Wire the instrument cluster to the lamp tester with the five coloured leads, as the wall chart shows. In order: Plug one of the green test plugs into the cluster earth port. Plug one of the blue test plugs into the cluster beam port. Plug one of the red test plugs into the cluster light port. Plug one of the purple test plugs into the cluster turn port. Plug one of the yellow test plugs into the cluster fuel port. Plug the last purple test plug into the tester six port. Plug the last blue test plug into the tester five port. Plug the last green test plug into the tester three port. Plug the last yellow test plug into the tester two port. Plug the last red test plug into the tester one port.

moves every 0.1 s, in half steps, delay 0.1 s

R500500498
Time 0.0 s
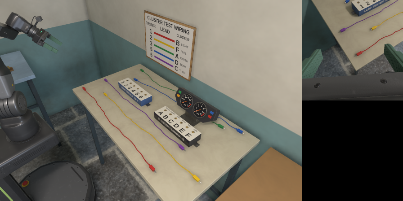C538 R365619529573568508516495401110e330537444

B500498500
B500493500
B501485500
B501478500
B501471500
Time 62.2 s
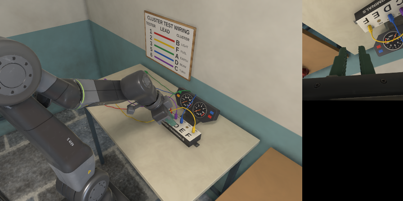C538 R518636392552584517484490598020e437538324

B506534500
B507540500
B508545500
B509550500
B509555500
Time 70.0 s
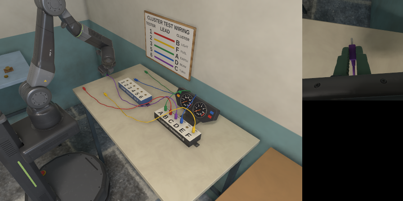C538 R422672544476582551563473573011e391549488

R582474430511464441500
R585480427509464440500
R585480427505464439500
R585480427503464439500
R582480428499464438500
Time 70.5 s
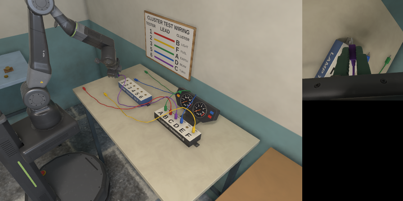C538 R445665525505583555511445583011e387544473

R585480427497464437500
R585480427494466436500
R585482427491466438500
R582482428487468437500
R584484429485470436500
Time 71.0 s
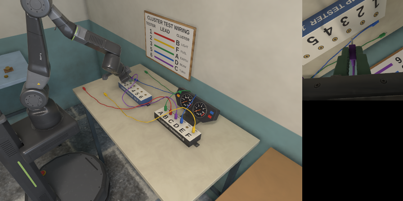C538 R469660504533575558453460579011e389543464

R580498438484472442500
R567522455484476449500
R548536473487482462500
R526540488491490477500
R509530496
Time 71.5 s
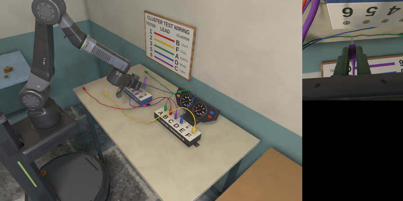C538 R487665491552563558427497568011e402548457

hold
hold
R496498501
R498500501
hold
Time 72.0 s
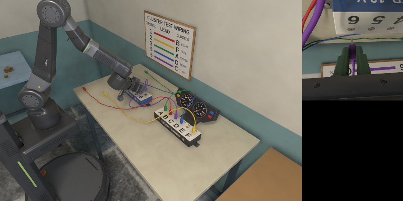C538 R488668491553562558426500568011e407550457

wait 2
R498498501
R495498503
R496498501500500498500
hold
R498498500
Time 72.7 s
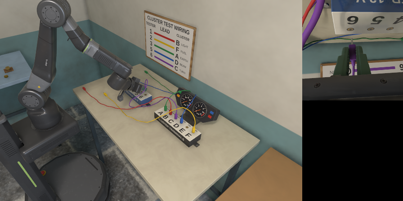C538 R488668491553562558426500568011e407550457

R498500501
R500510502
R500522500
R500522498
R498518500
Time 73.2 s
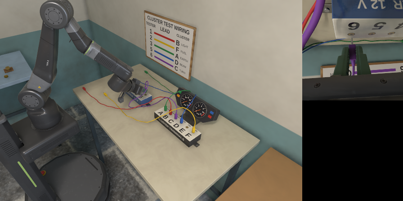C538 R488671491553562558426500568011e409552456

R496516499
R496522499
R498526500
R498528500498500501500
hold
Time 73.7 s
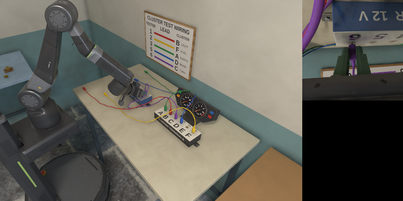C538 R488675491554560559426500567011e414554456

hold
R498508500
R498498500
R498496500
hold
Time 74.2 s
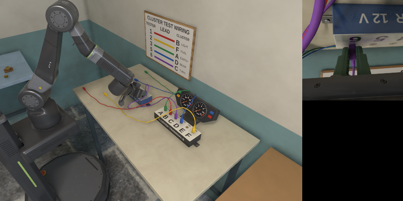C538 R488675491553562558426500568011e414555456

R498496500
hold
R498496500500500500510
R498496500500500500508
hold
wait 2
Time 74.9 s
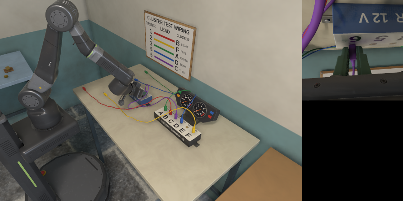C538 R488675491553562558426500568020e413554456

hold
R495496497
R480480482
R462464470502502507500
R445460480506510526500
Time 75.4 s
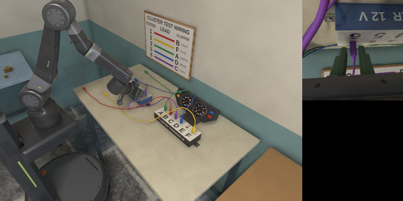C538 R485672488553563558427499568019e411553455

R434468500509516544500
R432474524509520552500
R436478539508524556500
R444478556508526558500
R450476568506528559500
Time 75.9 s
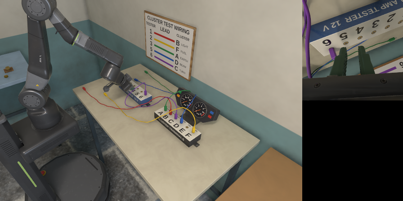C538 R468664493532576556448465578019e394544459

R452476576503530563500
R451476580500532564500
R452476583496536565500
R460474585493536566500
R484474587489536565500
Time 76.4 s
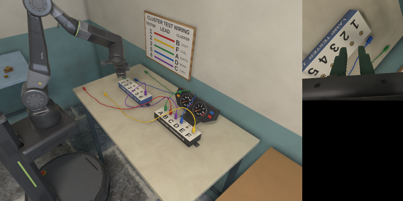C538 R456658514499586551501449586019e389543468

R513478586486536564500
R542488579484536564500
R564502566480536563500
R565530554476534560500
R557558545476530552500
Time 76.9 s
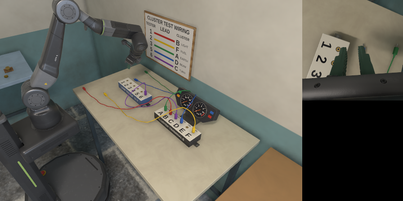C538 R465655536463583543553481583019e408556482

R543578534486520531500
R531588522497508512500
R521576516
R514558512
R506530508
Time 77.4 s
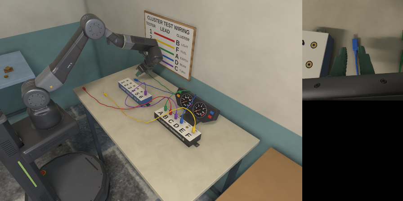C538 R475676543451577540564501577019e429578493

hold
R498498500
hold
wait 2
R488514507
R478528513
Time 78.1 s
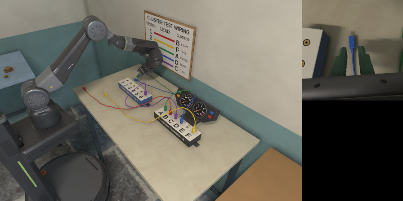C538 R476678544452577541564500577019e430580495

R476532514
R480526513500502500500
R482522512
R485518509
R490510506
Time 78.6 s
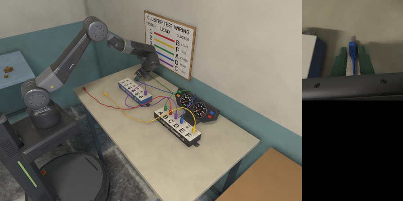C538 R471686547452577541565500576019e430582498

hold
hold
hold
hold
R498498500500500500481
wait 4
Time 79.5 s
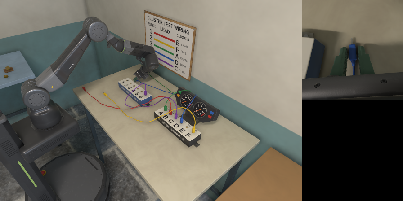C538 R470688548452577541565500576012e430583498

hold
R496494499
R492468498501496494500
R490438498505492487500
R489420493515482467500
R493416486524472448500
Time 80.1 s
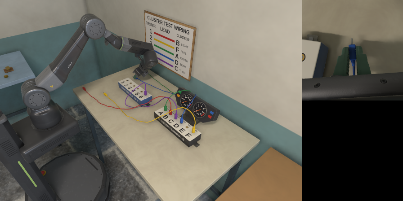C538 R469681548454579541563496578011e426577497

R501416473524466440500
R508424461520464439500
R517434451516464438500
R522444439514464436500
R520460429511464435500
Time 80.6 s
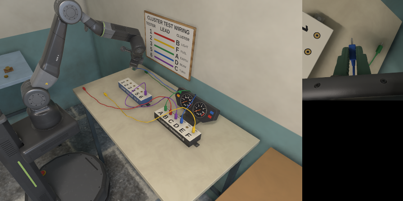C538 R470660540486586548521455587011e406555484

R518474420506464436500
R517488418502464435500
R515500417498464434500
R514508419494468434500
R513510423494470436500
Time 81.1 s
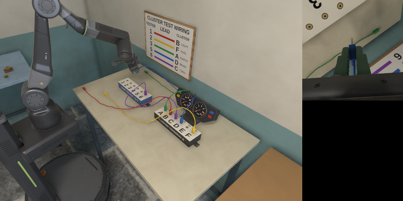C538 R476654518522581555461456581011e394546470

R511516433492474444500
R512524445490478450500
R511534464489482456500
R512538478490486465500
R509538488493490478500
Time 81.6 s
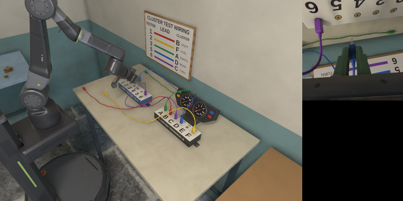C538 R480660501548567556430491571011e395545462

R508536492497494489500
R505522495
hold
hold
hold
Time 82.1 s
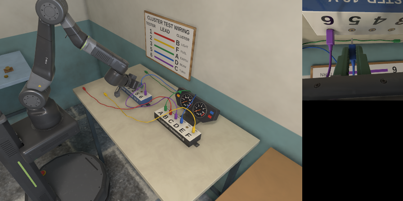C538 R482668499552564557426500567011e404549461

R496510501
R495520503502500500500
R498520501
R498516500
R498518500
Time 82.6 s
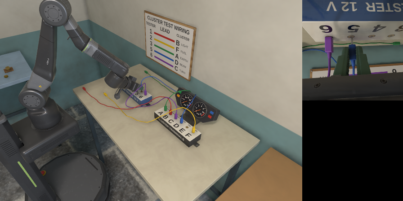C538 R482672499552564557426500567011e407551461

R498520501
R496524501
R496526501
R498524501
R498516501
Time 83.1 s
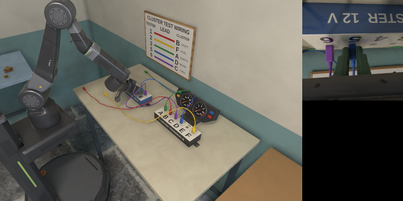C538 R482675499553562558426500567011e411553460

R498508501
R498498501
R496496501
hold
R496496501
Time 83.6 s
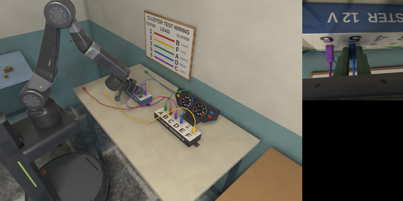C538 R482675499552564557426500568011e410553460

hold
R496496501500500500517
hold
hold
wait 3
R497496497
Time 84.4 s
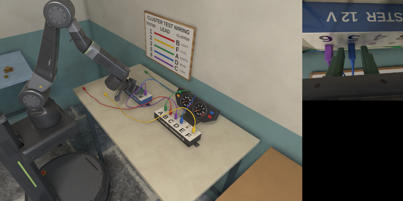C538 R481675499552564557426500568028e410552461

R480478482501500502500
R460458471504504507500
R432454485514516526500
R414462513523528547500
R419468543525534554500
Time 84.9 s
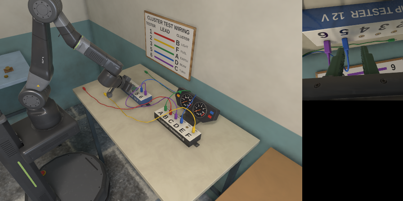C538 R471667496548566558433484573028e399547459

R430472565525536556500
R439476575523536555500
R447476579522536553500
R450474584519536554500
R453472587517538556500
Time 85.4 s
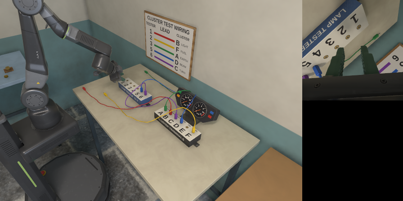C538 R453660515531574560479443580028e382541464

R472474592516540558500
R498476597516542560500
R533484591511542561500
R562488580509542562500
R579492572507544562500
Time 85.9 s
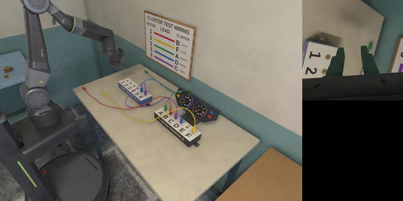C538 R453654540512578561543440568028e383543473

R583494564506544559500
R583498564504544559500
R581504564502542558500
R576528559498542557500
R566552550496540555500
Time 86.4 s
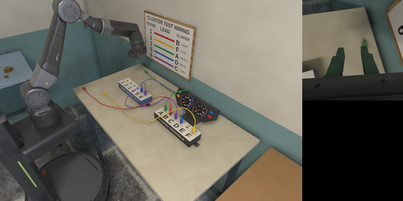C538 R476655559492578562590479539028e406557488

R550576540497526534500
R536588530499510512500
R522580520
R514560512
R507530506
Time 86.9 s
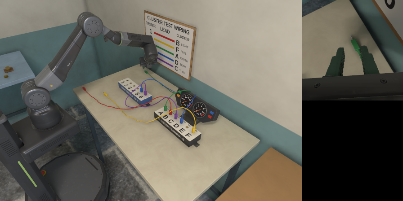C538 R488676567484577562597501524028e425577498

hold
R498498500
hold
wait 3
R499498498
hold
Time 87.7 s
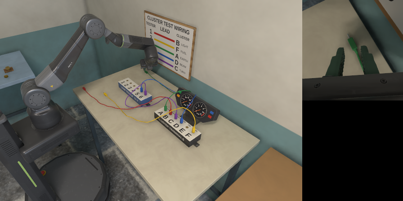C538 R489678568485577562597500524028e427580500

hold
hold
R493514511
R491528520
R492532525
R493526521502502500500
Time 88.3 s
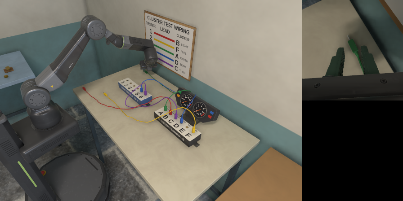C538 R488683571485577562597500524028e427582501

R494522517
R494518515
R496510509
hold
hold
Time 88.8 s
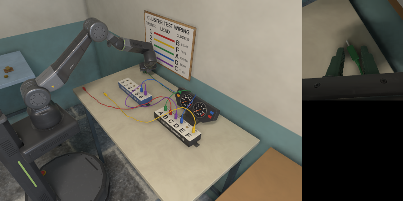C538 R487688575485576563597500523028e428585505

R498498500
R498498500500500500472
hold
hold
hold
R498494500500498498500
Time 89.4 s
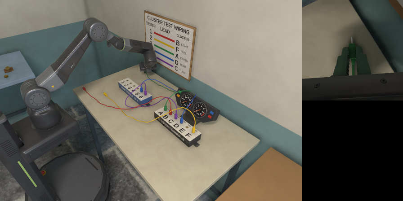C538 R487687574485576563597500523011e428585505

R494468499501496494500
R488438497502490486500
R482420491504474468500
R473422483507460450500
R464430470507454442500
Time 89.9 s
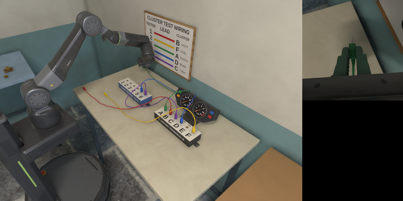C538 R484674573490577563591482537011e423577502

R457438460505454439500
R450450452503452441500
R447458447501452440500
R448462443499454440500
R449464440497454439500
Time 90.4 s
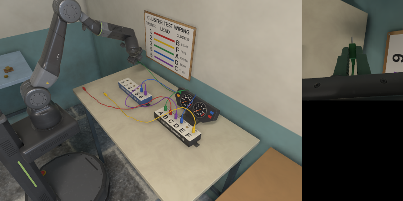C538 R472660561506576565543440567011e405557491

R457470433494452441500
R467478426493452440500
R483488419491454440500
R495496416489456439500
R505504417487456439500
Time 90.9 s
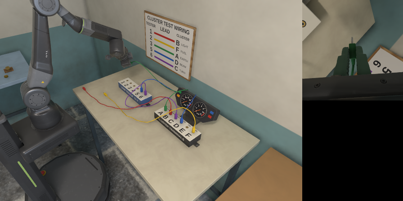C538 R463654541520573566474439575011e390546477

R511510416485456438500
R513514419482458440500
R513520425482460442500
R514532444483464446500
R516544463483470454500
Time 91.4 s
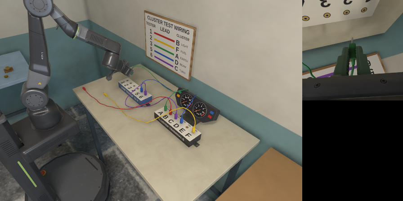C538 R467658519534567566422481560011e390544467

R514548479489480470500
R509542490495492486500
R505524495497498495500
hold
hold
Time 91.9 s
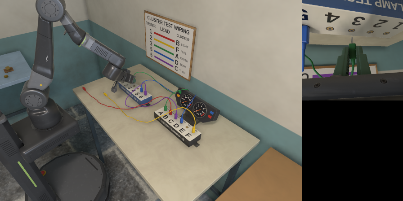C538 R470668515539565565414500551011e400548466

hold
R496508501
R496516499500498498500
R498518500
R498516500
R498516500
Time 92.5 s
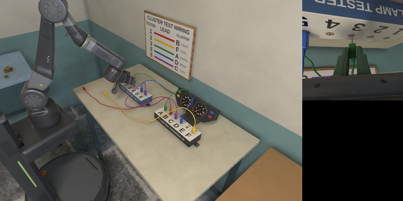C538 R470671515539565566414501550011e403549467

R498520500
R498524500
R498526500500500502500
R498522501
R498518501
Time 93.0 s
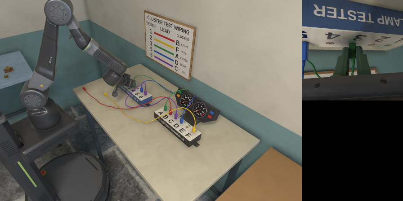C538 R470675515539563567413500550011e408552467

R498508501
R498500501
R498498500
R498496500
hold
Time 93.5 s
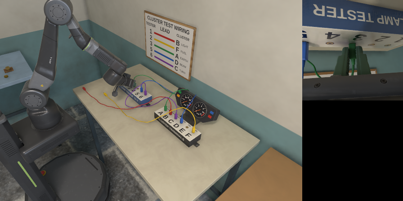C538 R470675515538565566414500550011e407552467

hold
R498496500500500500510
R498496500500500500508
hold
hold
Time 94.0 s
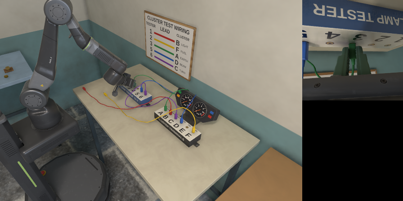C538 R470675515538565566413500550011e407551467

hold
hold
R490490489
R479472470501502504500
R472462466504510517500
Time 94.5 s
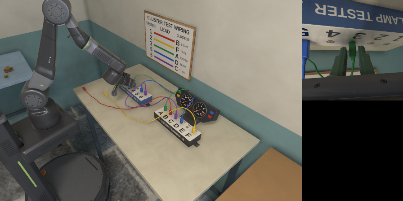C538 R468673513538565566414499550019e406551466

R466468479509522539500
R462478494508530556500
R458486504507534562500
R455490505506536564500
R454494503505538563500
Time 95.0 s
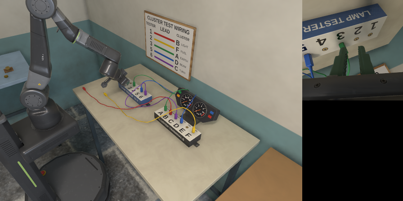C538 R458666510523574563437462568019e393545465

R453498496502540565500
R453502492498542564500
R456504487494542563500
R457506483492542562500
R459508481490542562500
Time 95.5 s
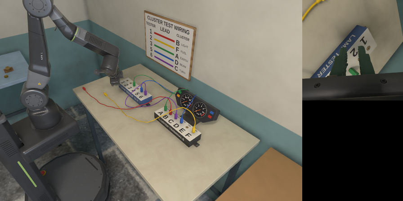C538 R446666508499581558498442581019e390544466

R459510481487542559500
R459510481483544558500
R457510483481544559500
R459516483479542557500
R464524487477542556500
